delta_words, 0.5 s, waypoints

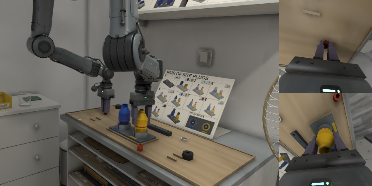R 24 311 946, 0 100 0, -88 0 -47, 52. L -168 363 1264, 0 100 0, -68 0 73, 17. Base. Camera 398, 1 20 98, 100 -6 0

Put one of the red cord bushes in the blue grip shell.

R left 1 cw 63 close 10 L right 0 close 17 B500500500
